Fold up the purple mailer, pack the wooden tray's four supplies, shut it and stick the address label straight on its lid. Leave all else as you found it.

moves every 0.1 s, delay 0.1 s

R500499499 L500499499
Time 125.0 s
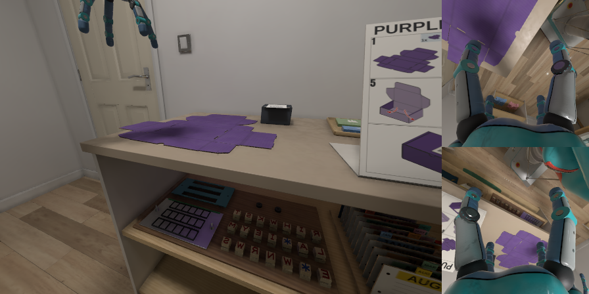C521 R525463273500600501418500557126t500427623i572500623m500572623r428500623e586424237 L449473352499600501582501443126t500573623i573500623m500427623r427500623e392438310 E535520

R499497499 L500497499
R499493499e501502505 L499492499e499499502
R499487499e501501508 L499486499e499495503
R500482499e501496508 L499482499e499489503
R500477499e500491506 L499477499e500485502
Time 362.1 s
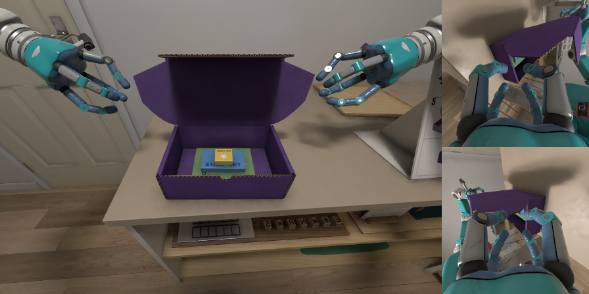C542 R557531332414550504532561428039t500474623i526500623m500527623r474500623e621515260 L451532327583555499545433559039t500527623i526500623m500474623r474500623e373496263 E500541

L501496511490488495500
L500498504
hold
L500498499500500500500
hold
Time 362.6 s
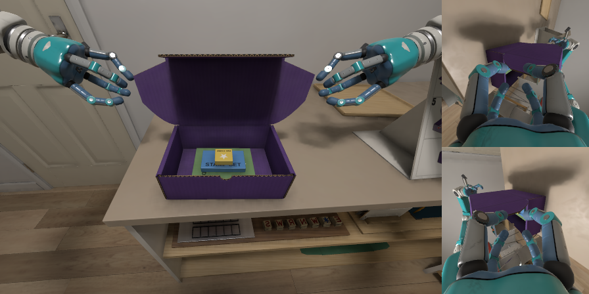C542 R556531332414550504532561428039t500474623i526500623m500527623r474500623e621515260 L451531331586550505532439573040t500527623i526500623m500474623r474500623e373497263 E500541

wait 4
R500498498 L500498498
hold
hold
hold
R489505501i499500500 L511505499t500499500i499500500m500501500r501500500
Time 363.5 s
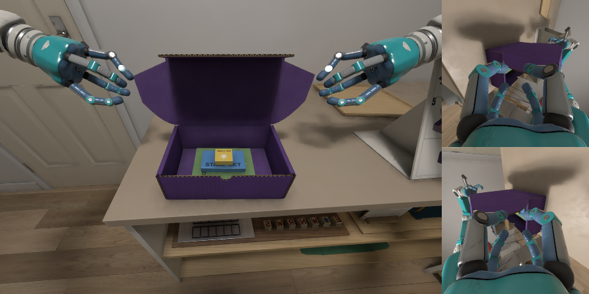C542 R556531332414550504532561428039t500474623i526500623m500527623r474500623e621515260 L451530331586550505532439573040t500527623i526500623m500474623r474500623e373496263 E500541

R478510503501499499500t500504499i493500498m500495499r506500499 L522510499501499500500t500495498i494500498m500506498r506500498
R475512503t500501500i499500500m500499500r501500500 L525512499t500499500i499500500m500501500r501500500
R480510501t500504499i494500498m500494498r506500498 L520510500
R489506499t500499501i503500501m500501501r499500501 L512505499
R496501499r498500501 L504501499
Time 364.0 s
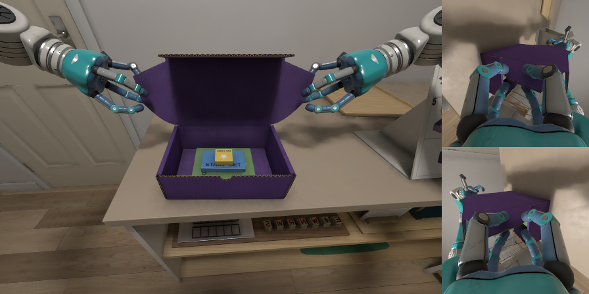C542 R547536333414551503534561428033t500477622i522500622m500523622r477500622e617517262 L461536331586550506531439573036t500525623i524500623m500476623r475500623e377500266 E500541

Rr497500501
Rt500504500i496500500m500497500r504500500 L500499499t500496500i496500500m500504500r504500500
Rt500506500m500495500 Lt500495500i495500500
Ri494500500m500495500r505500500 Lt500495500m500505500r505500500
Rt500506500i495500500m500495500r505500500 Lt500495500i495500500m500505500r505500500
Rt500506500i495500500m500495500r505500500 Lt500495500i495500500m500505500r505500500
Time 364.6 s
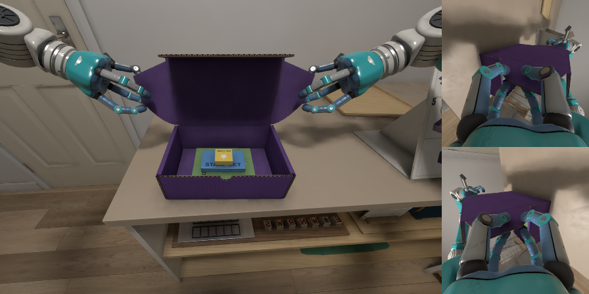C542 R546536333414551503533561428026t500481623i520500623m500521623r480500623e616518262 L461536331586550506531439573028t500520623i520500623m500480623r479500623e378500266 E500541

Rt500506500i494500500m500495500r505500500 Lt500495500i495500500m500505500r505500500
Rt500506500i494500500m500495500r505500500 Lt500495500i495500500m500505500r505500500
Rt500502500i494500500m500494500r505500500 Lt500495500i495500500m500505500r505500500
Rt500500499i494500500m500494500r506500500 Lt500495500i495500500m500505500r505500500
Ri494500500m500494500r506500500 Lt500495500i495500500m500505500r505500500
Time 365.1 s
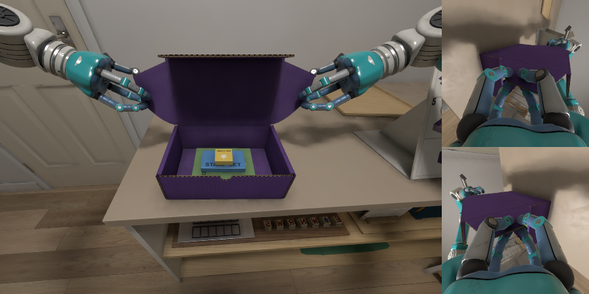C542 R546536333414551503533561428013t500488624i513500624m500514624r486500623e616518262 L461536331586550506531439573015t500513623i514500623m500486623r485500623e378500266 E500541

Ri499500499m500494499r506500499 Lt500495500i494500500m500506500r505500500
Rt500499500m500494499r506500499 Lt500495500i494500500m500506500r505500500
Rt500501500i496500498m500497499r503500499 Lt500500499i494500499m500501499r502500499
Rt500506497i486500494m500490494r510500494 Lt500496497i494500497m500507496r506500497
Rt500512494i478500488m500482488r518500488 Lt500490493i486500491m500516490r514500491
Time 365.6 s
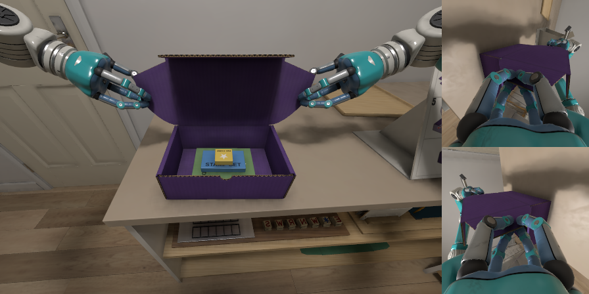C542 R546536333414551503533561428008t500487623i512500624m500508624r491500624e616518262 L461536331586550506531439573007t500509624i509500624m500489625r489500624e378500266 E500541

Rt500514492i474500483m500478484r522500484 Lt500484491i479500485m500523485r522500486
Lt500484490i478500484m500523484r522500485
Rt500510494 Lt500485491r521500486
Rm500480486 Lm500522485
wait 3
R500498494499508499500 L500498495499492502500
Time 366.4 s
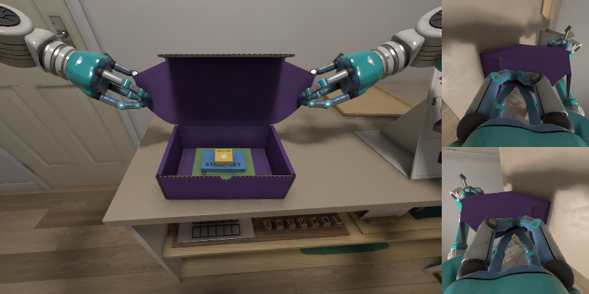C542 R546536333414551503534561428002t500491621i508500623m500507622r493500622e616518262 L461536331586550506531439573002t500507622i507500623m500492623r492500622e378500266 E500541

R499498489498516498500 L501499490498485504500
R498497486497518497500 L502498485498482504500
R497497486496518497500 L502498486497482503500
R495497488495517498500i476501484r521501486 L504498487494482501500
R493498488492517500500 L507498487492483500500
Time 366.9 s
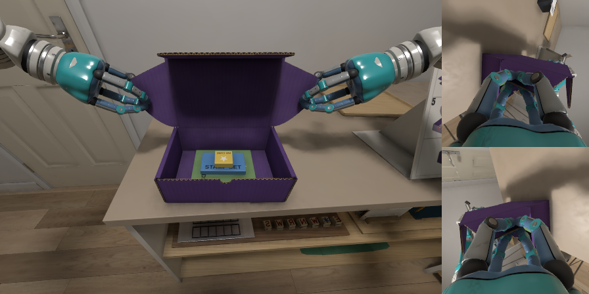C542 R546536328420556524515556419002t500491621i509500623m500507622r493500622e622519253 L462536326579556526513443581002t500507622i507500623m500492623r492500622e371494261 E500541

R491498487490517501500i476501483r521501486e502505488 L509499487491484499500
R489498487490516502500i476501483m499479485r520501486 L511499487490484498500
R488498488490516503500i476501483m499480486r520501486 L512500487489484497500
R487499489490516504500t500508495i475502483m499480486r521502486 L513501488490484497500
R486499490491515505500i475502482m499479485r521502485 L514502490490484496500
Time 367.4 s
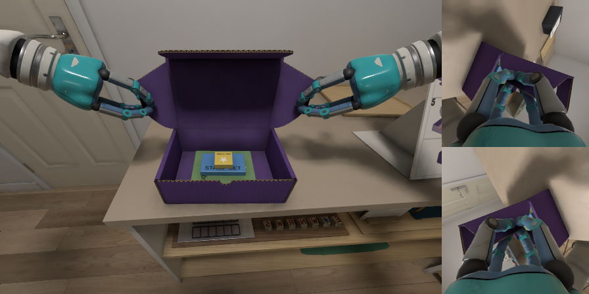C542 R541536322430559539484541410001t500493620i509500624m500508623r492500623e624522246 L467535320569559541482459589003t500506622i508500623m500491623r491500623e369491260 E500541

R485500492491515506500i475502483m499479485r521502485 L515502491490484494500
R485501493490516507500i475502483m499478485r522502485 L516503492491484493500
R485501494491516508500t500506497i474502483m499478484r522502484 L516504492491485493500
R484502496492516509500i474503483m499477484r523503484 L517504494491485492500t500487492m500525483r523500484
R485502497492515509500t500503498i480502488m499481488r519502488 L517505494492486491500t500490495i482500489m500520488r519500489
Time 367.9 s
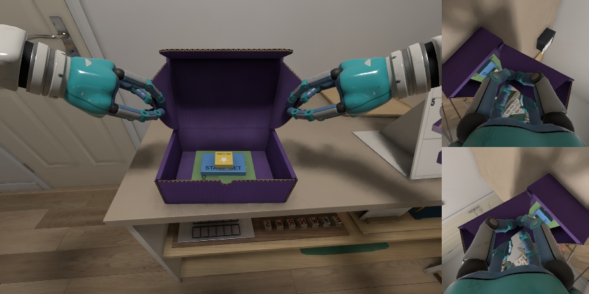C542 R536536319437558551457528414002t500494620i510500623m500510624r490500624e618529243 L472535318562558553455472585004t500506622i508500623m500489625r489500624e373505257 E500541

R487503496494509508500t500501500i492501497m500493497r508501497 L515506493494491493500t500497498i493500497m500507496r507500496
R489504495t500499500i500500501m500501500r501500500 L514507493494498494500t500501500i500500501m500499500r501500500
R490505495t500497500i501500500m500502499r500500499 L513507493t500503500i502500501m500497500r500500499
R490505495496495506500t500499500i500500501m500500499r503500498 L510507493496505495500t500501500i501500501m500499500r503500499
R494505497502483503500t500499500i501500500m500500499r504500498 L506506496502518498500t500500499i501500500m500499499r504500498e487481504
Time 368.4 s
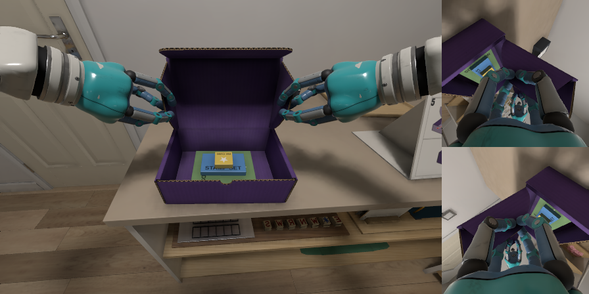C542 R533536318441558557446524419007t500491620i513500623m500512624r484500626e611535240 L475535317557558558443477579012t500511623i511500623m500486625r482500626e379515256 E500541

R499505499508471500500t500497500i504500500m500504499r500500498 L500506499508530501500t500501499i504500500m500496499r502500498e478457513
R501504501509471499500t500489500i510500499m500512498r492500497 L496504502509529501500t500508498i511500500m500490498r496500497e481451516
R502503502507477499500t500487501m500513498r492500496 L496503503508523500500t500509498m500491499r496500496e489456517
R503502501507480499500t500485502i507500500m500508500 L496501502507519501500t500509499i508500500m500494499
R504500501507481499500t500486502i505500501m500504501r495500500 L496500502507518502500t500507500r498500497
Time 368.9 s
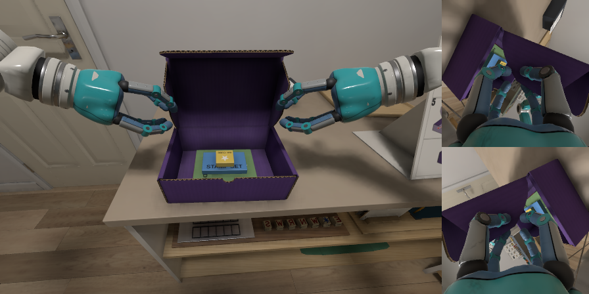C542 R533538317423554535483536408031t500478621i521500623m500522622r478500622e621525245 L476538315577553537482463591029t500521622i520500623m500479623r477500623e372497261 E500541

R503500501507483499500t500489501i504500500m500502501 L496500503506516502500t500508501i505500500m500497500r497500500e503465518
R502501501506486499500t500492501r499500501 L496500504506514502500t500507501r498500501e502488507
R501500501505487498500 L497500501505513502500r499500502e501511497
R502500501505486498500t500498501 L498500499505514502500
R502500501506486498500t500500501 L499500500505514502500t500501501e503523494
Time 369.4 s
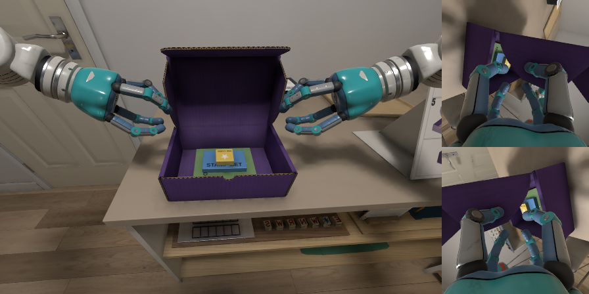C542 R534539317417553518510546412046t500466623i525500623m500525623r474500623e623521250 L474539316582553521508454588041t500529622i525500623m500475623r474500623e372486267 E500541

R503501501507485498500t500499500m500500499 L499500501506516502500t500503501i503500500m500497500r498500500
R504502503510476496500t500507498i492500497m500492496r508500497 L496501503510525503500
R505502505509471497500t500509498i489500496m500489496r511500496 L494501504509530502500t500506501i505500500m500495500r495500500
R504501502495481505500t500506499i494500498m500495498r506500498 L497501501496520495500t500506501m500496500
R502501497480493511500t500497501i508500502m500508502r492500502 L500500497481507489500t500508501i505500500m500494500r494500500
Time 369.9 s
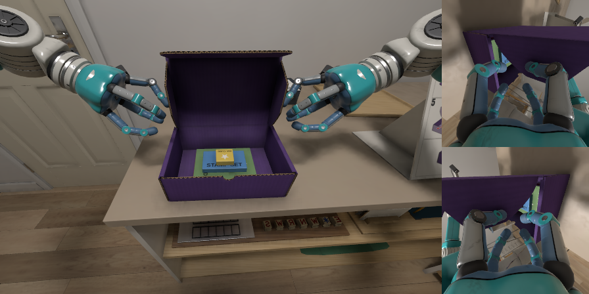C542 R537540319416554492543556429031t500474621i518500620m500518620r482500620e619518259 L471540317584554494541444572046t500531623i529500623m500472623r472500623e377496267 E500541

R500500494473499513500t500492502i516500503m500516503r484500503 L501500493473500486500t500507501i504500500
R499498494472500513500t500494502i513500503m500513503r487500503 L501499493471499486500t500509501i506500500m500494500r494500500
R499498494472501513500t500490501i511500501m500512501r488500501 L501498494471499486500t500508500
R500497495471501513500t500492501i506500500m500506500r494500500 L501497495471500486500t500509500i506500500m500494500r494500500
R500497495471501514500t500488501i507500500m500507500r493500500 L501497495471500486500r496500500
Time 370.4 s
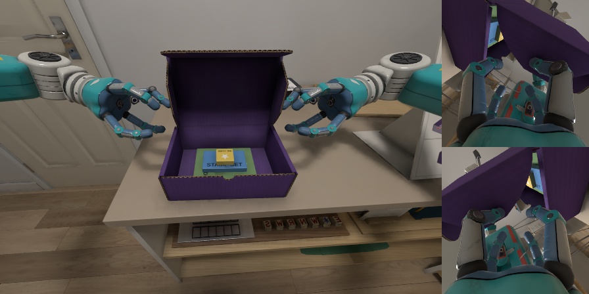C542 R537539316406518470533519408056t500465623i534500623m500534623r466500623e610522263 L472538314594518472531480593064t500541623i536500623m500464623r464500623e386509268 E500541

R499495496471500512500 L501496495471499488500t500508500i506500500m500494500r494500500
R499492496468500507500t500489500i507500500m500506500r494500500 L501493496468499493500i504500500m500496500r496500500
R500489497466500503500t500490499m500505500r495500500e495506497 L501490497465500497500t500507500i506500500m500494500r494500500
R500488499465500501500t500490499i506500500m500506500r494500500 L500489499464500499500i504500500m500496500
R500488501464499500500t500490499i506500500m500506500r494500500 L500489500464500499500t500508500i506500500m500494500r494500500
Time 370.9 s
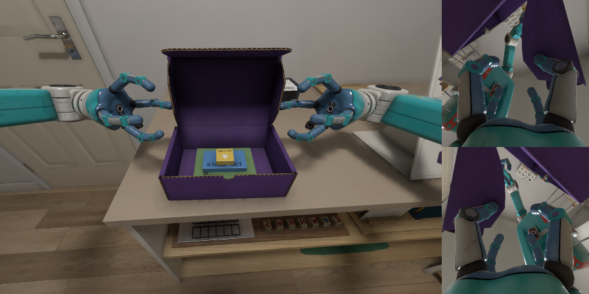C542 R537534314405488470533467411075t500453623i542500623m500541623r458500623e606526261 L471534313595489472530533590078t500548623i543500623m500457623r457500623e389514267 E500541

R500488503464499500500t500491500i506500500m500506500r494500500 L500488502464500499500
R500489505464500500500t500491500i506500500m500507500r494500500 L500488504464501499500t500508499i506500500m500494500r494500500
R500489506464500500500t500493500i505500500r495500500 L500489506464501499500t500506499i504500500r496500500
R500489508465499500500t500494500i505500500m500505500r495500500 L500490508465500500500t500506499i504500500m500496500r496500500
R499490509467500498500 L501491509467499502500r497500500e492492500
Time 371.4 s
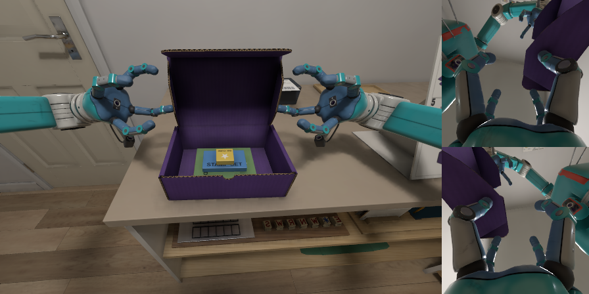C542 R537528318405473482533419451092t500444623i550500623m500550623r451500623e608526259 L471528316595473484531581550092t500555622i550500623m500450623r450500623e387513266 E500541

R498491509469501496500t500497500 L502491509469499504500t500503500i502500500
R498493509470501495500t500499500 L502493510470498505500
R498495510470501495500t500501500 L503495511470498505500t500500501
R497497511471501495500t500502500 L503496511471499504500t500499501
R496497510474500494500t500503500 L503497510474500506500t500498501
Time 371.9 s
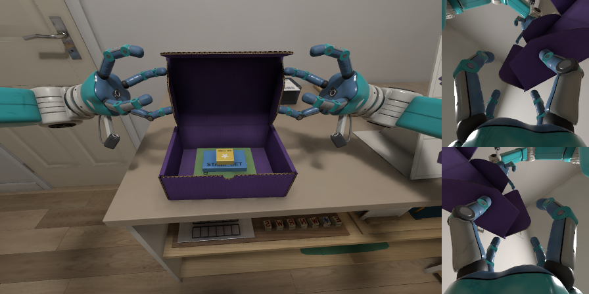C542 R536525323403476497524403497094t500443623i551500623m500551623r449500623e614523258 L472525322597476500524597504094t500556623i551500623m500449623r448500623e383508267 E500541

R494496507484495489500t500503500 L506496507484505511500
R492494504495489484500 L508494505495510516500t500498501
R490494503501486482500t500503501 L509494504500513518500t500497500
R489495501502485482500t500503501 L509494502501514518500
R489496500502485482500t500503501 L510495501501515518500t500497500
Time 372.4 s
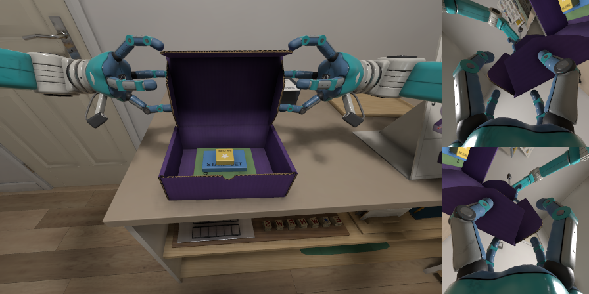C542 R532524326401501486497401516091t500447623i551500623m500551623r449500623e616512267 L476524325599501489497599484092t500554623i551500623m500449623r448500623e384495275 E500541

R490497499503487483500m500499500r501500500 L510496499503513516500t500495500i498500500m500502500r502500500
R494500492508493490500t500506500i492500500m500492500r508500500 L506500492508507510500t500494500i493500500m500507500r507500500
R498504485513498497500t500512499i483500499m500482499r518500499 L502504485513503504500t500489500i485500499m500514499r515500499
R501507481515500500500t500518498i474500496m500474496r527500496 L500507482515501501500t500483499i478500497m500522497r522500497
R501506484514500500500t500516498m500477496 L500507485514500500500t500482498i478500496m500523496r522500496
